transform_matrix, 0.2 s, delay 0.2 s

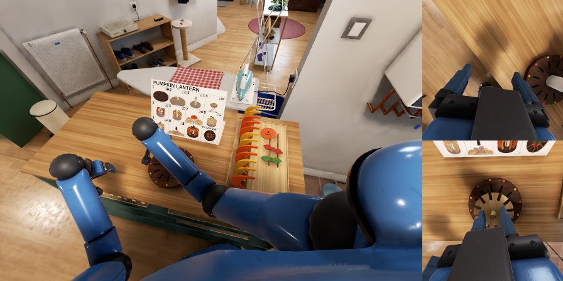R 580 41 1050, 31 -13 -94, -37 -93 0, 34. L 536 313 1029, 37 8 -93, 21 -98 0, 94. Base. Camera 101 -22 1681, 57 -18 -80, -30 -95 0
right matrix: 0.877 -0.367 0.310 0.580 -0.345 -0.930 -0.125 0.041 0.335 0.003 -0.942 1.050; gripper: 0.034
left matrix: 0.908 0.205 0.366 0.536 0.191 -0.979 0.075 0.313 0.374 0.001 -0.928 1.029; gripper: 0.094
base: 0.000 0.000 0.000

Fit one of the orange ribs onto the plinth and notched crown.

right matrix: 0.838 -0.439 0.323 0.591 -0.428 -0.897 -0.110 0.017 0.338 -0.046 -0.940 1.087
left matrix: 0.908 0.205 0.366 0.536 0.191 -0.979 0.076 0.313 0.374 0.001 -0.928 1.030
